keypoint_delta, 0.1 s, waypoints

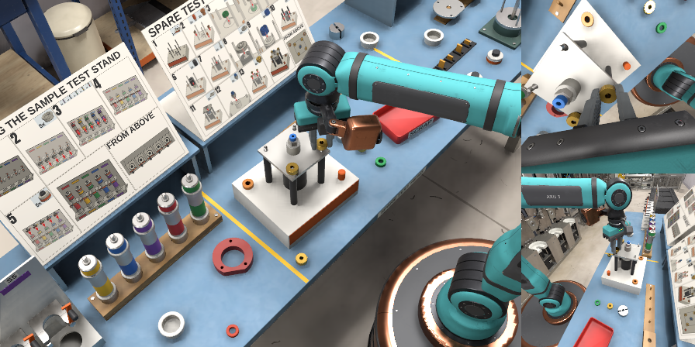R 61 1002 825, 0 100 0, 99 0 17, 24. Camera 1216, -6 80 60, 100 7 0

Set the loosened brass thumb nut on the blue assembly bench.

R506453500524500510477500491
